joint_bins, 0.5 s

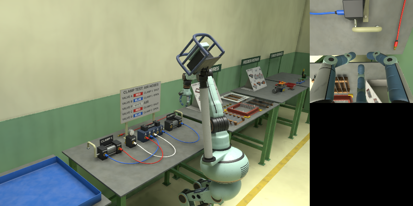R joints 31 19 83 6 68 -1, 447 -258 170, 0 0 -100, 86 -52 0, 33, tips 0 -25 146, 21 12 147, -21 12 147. Torso joints 162. Base. Camera -880 1529 932, 65 -68 -32, -72 -70 3

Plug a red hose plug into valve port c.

108 193 19 125 164 201 58 128 128 128 128 128 128 128 128 128 128 128 128 128
